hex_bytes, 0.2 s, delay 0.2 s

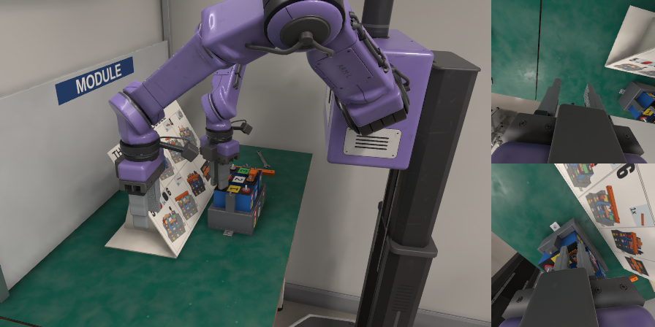R -55 502 917, 0 100 0, -77 0 63, 18. L -177 422 640, 0 100 0, 18 0 98, 46. Base. Camera 1435, 1 44 90, 100 -3 0

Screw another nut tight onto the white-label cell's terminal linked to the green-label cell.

7BE830770800800800D9F800800800800800800834800800800
